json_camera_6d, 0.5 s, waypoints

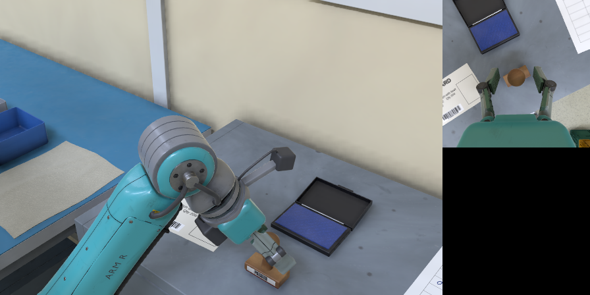R 71 140 706, 52 56 65, 43 48 -76, 66. Camera 1455, 0 -84 -54
{"arm": {"position": [0.071, 0.140, 0.706], "rotation": [0.739, -0.674, -0.008, 0.433, 0.484, -0.760], "gripper": 0.066}}

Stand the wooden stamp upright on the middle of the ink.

{"arm": {"position": [0.071, 0.140, 0.707], "rotation": [0.739, -0.673, -0.007, 0.433, 0.484, -0.760], "gripper": 0.024}}
